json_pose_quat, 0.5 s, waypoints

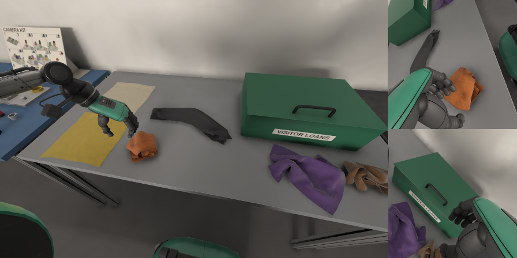R 427 -374 283, 0 0 -100, 98 21 0, 47, tips 15 16 124, 21 78 125, 4 78 125, -13 78 122, -27 80 109. L 405 333 107, -7 19 -98, -35 92 20, 44, tips 15 -18 124, 21 -77 125, 4 -77 125, -13 -77 121, -27 -79 109. Base. Head 12 40. Camera 144 17 478, 65 15 -74, 20 -98 -3
{"right": {"position": [0.427, -0.374, 0.283], "rotation": [0.001, 0.627, 0.779, 0.001], "gripper": 0.047, "thumb": [0.015, 0.016, 0.124], "index": [0.021, 0.078, 0.125], "middle": [0.004, 0.078, 0.125], "ring": [-0.013, 0.078, 0.122], "little": [-0.027, 0.080, 0.109]}, "left": {"position": [0.405, 0.333, 0.107], "rotation": [0.015, 0.178, -0.979, -0.100], "gripper": 0.044, "thumb": [0.015, -0.018, 0.124], "index": [0.021, -0.077, 0.125], "middle": [0.004, -0.077, 0.125], "ring": [-0.013, -0.077, 0.121], "little": [-0.027, -0.079, 0.109]}, "base": [0.000, 0.000, 0.000], "head": [0.201, 0.700]}

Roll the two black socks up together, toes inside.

{"right": {"rotation": [0.000, 0.627, 0.779, -0.001]}, "left": {"gripper": 0.045, "thumb": [0.015, -0.017, 0.124], "index": [0.021, -0.076, 0.125]}, "base": [0.039, -0.006, -0.048]}
